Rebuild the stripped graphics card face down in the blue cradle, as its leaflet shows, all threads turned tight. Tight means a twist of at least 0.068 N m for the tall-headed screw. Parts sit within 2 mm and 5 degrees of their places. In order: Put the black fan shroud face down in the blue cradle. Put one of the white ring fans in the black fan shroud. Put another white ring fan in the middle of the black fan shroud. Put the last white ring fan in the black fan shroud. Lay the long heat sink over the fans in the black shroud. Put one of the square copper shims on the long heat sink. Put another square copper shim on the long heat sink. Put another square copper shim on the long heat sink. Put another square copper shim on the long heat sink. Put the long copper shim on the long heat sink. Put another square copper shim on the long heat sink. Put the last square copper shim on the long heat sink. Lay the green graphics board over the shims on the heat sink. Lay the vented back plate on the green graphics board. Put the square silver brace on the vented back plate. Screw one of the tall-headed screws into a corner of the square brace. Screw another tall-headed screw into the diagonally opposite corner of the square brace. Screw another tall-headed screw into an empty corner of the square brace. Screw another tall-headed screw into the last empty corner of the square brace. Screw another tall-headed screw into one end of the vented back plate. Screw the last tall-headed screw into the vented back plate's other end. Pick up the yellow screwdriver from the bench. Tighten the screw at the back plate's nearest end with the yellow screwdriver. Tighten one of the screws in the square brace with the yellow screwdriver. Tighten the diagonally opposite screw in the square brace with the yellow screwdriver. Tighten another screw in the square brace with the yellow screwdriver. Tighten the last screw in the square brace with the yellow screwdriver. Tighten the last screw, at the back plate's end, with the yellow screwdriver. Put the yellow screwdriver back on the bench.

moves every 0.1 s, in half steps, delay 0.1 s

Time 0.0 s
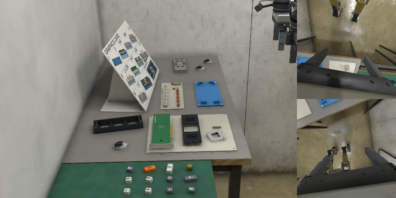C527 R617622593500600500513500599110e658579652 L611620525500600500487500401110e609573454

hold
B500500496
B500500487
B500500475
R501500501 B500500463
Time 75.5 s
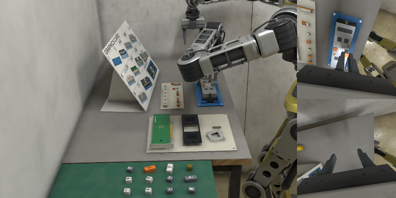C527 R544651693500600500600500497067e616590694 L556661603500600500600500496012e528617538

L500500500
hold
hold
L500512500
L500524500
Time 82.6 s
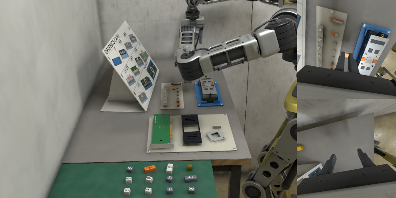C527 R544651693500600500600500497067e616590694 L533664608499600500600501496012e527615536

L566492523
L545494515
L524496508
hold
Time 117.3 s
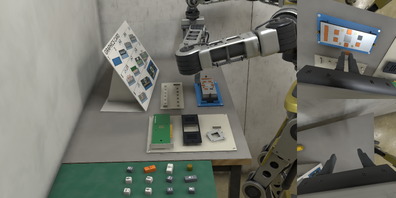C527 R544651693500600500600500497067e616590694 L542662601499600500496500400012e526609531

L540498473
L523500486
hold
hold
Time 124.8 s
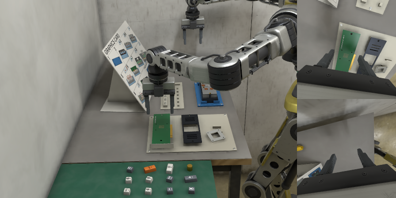C527 R544651693500600500600500497067e616590694 L499661538500600501600500497074e545600483

hold
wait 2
L503512500
L506524500500502500500
L503540500
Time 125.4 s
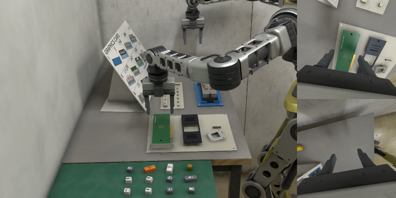C527 R544651693500600500600500497067e616590694 L499662539500600501600500497074e545600483

L500548500
L500540500
L501526499
L500514500
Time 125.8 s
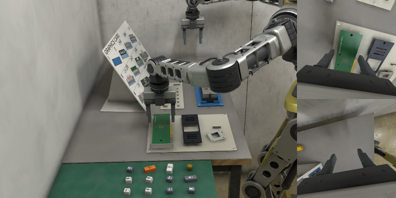C527 R544651693500600500600500497067e616590694 L500671539500600500600500496074e545602484

hold
hold
hold
hold
L500498500500500500460
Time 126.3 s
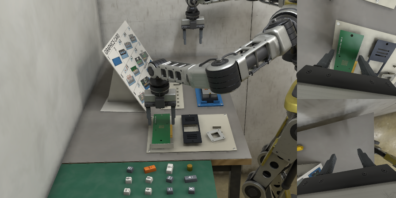C527 R544651693500600500600500497067e616590694 L500672539500600500600500496074e545603484

L500500500500500500460
L500500500500500500460
L500500500500500500490
L500490500500500500490e499488499
L501474501500500500490e500484497
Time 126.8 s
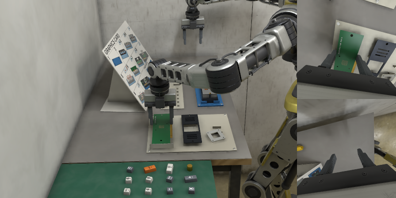C527 R544651693500600500600500497067e616590694 L500672539500600500600500496061e545603484

L511462517e499494501
L533460546e493496507
L549468569e483502519
L557478581
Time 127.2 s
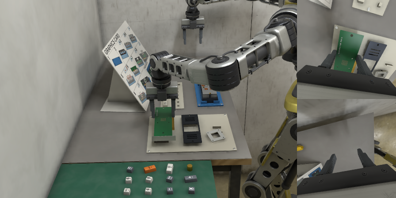C527 R544651693500600500600500497067e616590694 L503666543500600501600500496061e544601484

L562486585
R500498500 L560486586
L562488588
L563488586
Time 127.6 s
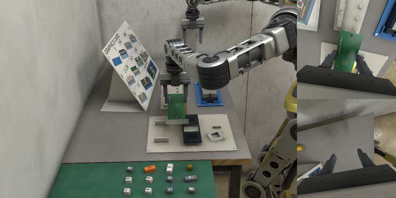C527 R544651693500600500600500497067e616590694 L515662559500600500600500496061e538603493

L562488585
L560488586
L562488588e468506588
L563488586
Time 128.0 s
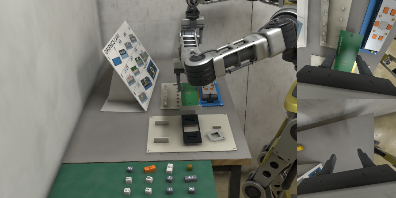C527 R544651693500600500600500497067e616590694 L530659581500600500600500496061e530607508

L562492585
L562502585
L555518578
L544534563
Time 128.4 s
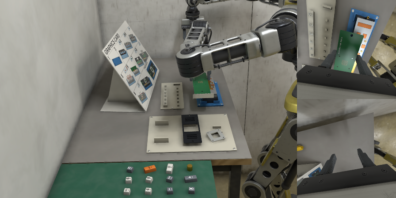C527 R544651693500600500600500497067e616590694 L543658599500600500600500496061e526609530

L531536545
L521528527
L511516514
hold
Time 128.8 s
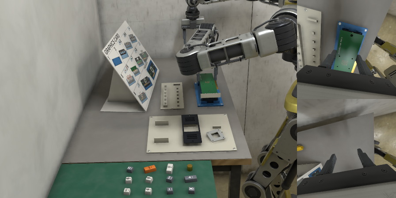C527 R544651693500600500600500497067e616590694 L550664610500600500600500496061e527613542

hold
hold
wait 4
L500502500
L500504500
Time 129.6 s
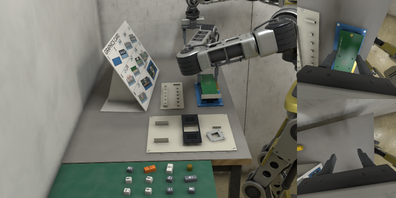C527 R544651693500600500600500497067e616590694 L551665611500600501600500496061e528614542

L500506500
L500506500
hold
hold
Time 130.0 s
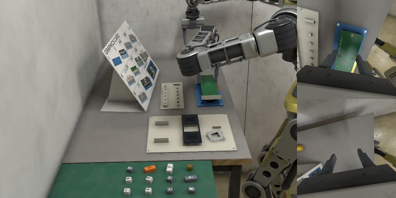C527 R544651693500600500600500497067e616590694 L551667611500600500600500496061e528614542

hold
hold
hold
L500500500500500500510
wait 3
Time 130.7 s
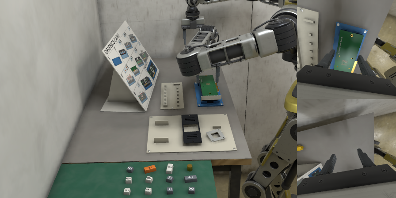C527 R544651693500600500600500497067e616590694 L551667611500600501600500496071e528615542

L500492500
L500476497
L493468479
L482472446
L472482419
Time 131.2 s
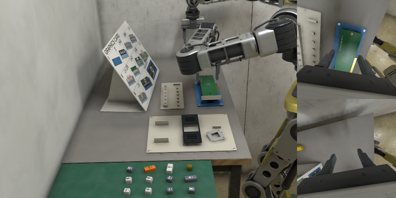C527 R544651693500600500600500497067e616590694 L551662609500600501600500496071e527613541

L468494409
L467502404497498500500
L467504402
L467504402
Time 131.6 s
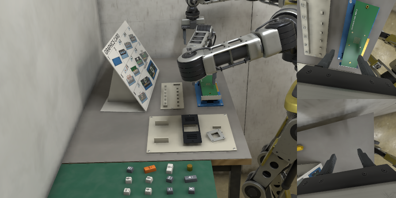C527 R544651693500600500600500497067e616590694 L544660590500600500600500497071e528610520

L468504403
L467504404
L466504403
L466504403
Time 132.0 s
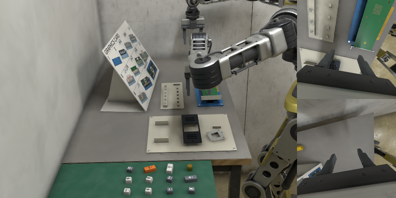C527 R544651693500600500600500497067e616590694 L537661568500600500600500497071e536605496

L468504403
L470504410
L472502422500498500500
L479502440
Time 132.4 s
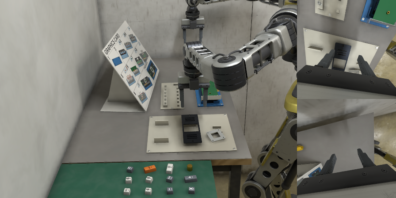C527 R544651693500600500600500497067e616590694 L530662547500600500600500497071e550599479

L487502460
L493502479
L497500491
L499500499
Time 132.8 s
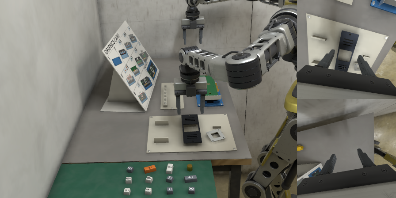C527 R544651693500600500600500497067e616590694 L527662538500600500600500498071e556595473

hold
hold
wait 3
L499512499500500500503
L500524497
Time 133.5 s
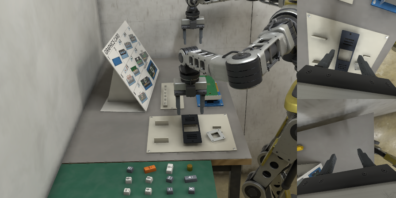C527 R544651693500600500600500497067e616590694 L526663538500600500600500498073e556595473

L500540497
L500548500
L500540500
L500526500
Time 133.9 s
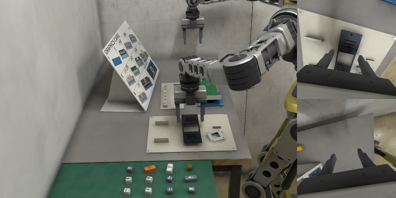C527 R544651693500600500600500497067e616590694 L526671537500600500600500498074e555596474

L500512500
L500504500
hold
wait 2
L500500500500502500460
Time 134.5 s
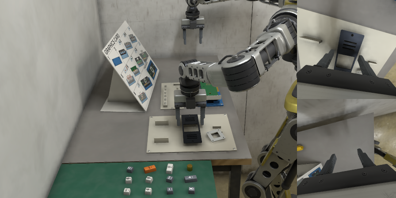C527 R544651693500600500600500497067e616590694 L526674537500600500600500498074e555597475

L500500500500500500460
L500500500500500500460
L500500500500500500490
L500490500500500500490
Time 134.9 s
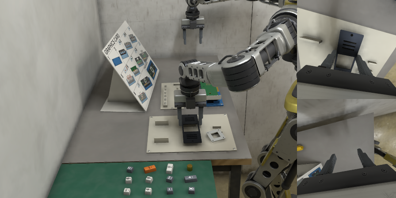C527 R544651693500600500600500497067e616590694 L526674537500600500600500498061e555597475

L500474500500500500490
L505458514
L513444537
L521452563
